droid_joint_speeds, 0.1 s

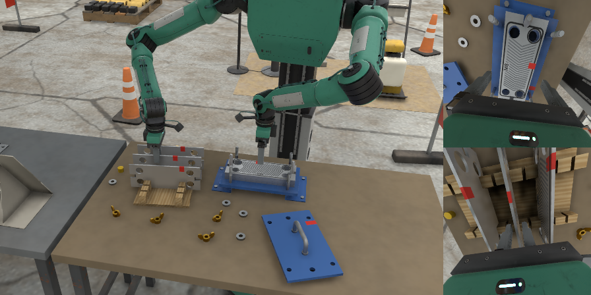R joints 16 63 -47 106 55 -72 -69, 433 -406 953, 1 0 -100, 96 27 1, 22. L joints 78 5 -125 113 62 -64 37, 323 -31 995, 0 0 -100, -99 -15 0, 110. Torso joints 910. Base. Camera 1679 280 1879, -80 -28 -53, -34 94 1

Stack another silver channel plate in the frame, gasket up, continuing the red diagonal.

[0.00, -0.01, -0.01, -0.02, 0.00, 0.01, -0.01, 0.98, 0.00, 0.00, 0.00, -0.01, 0.01, 0.00, -0.01, 0.00, 0.000, 0.000, 0.000, 0.00]
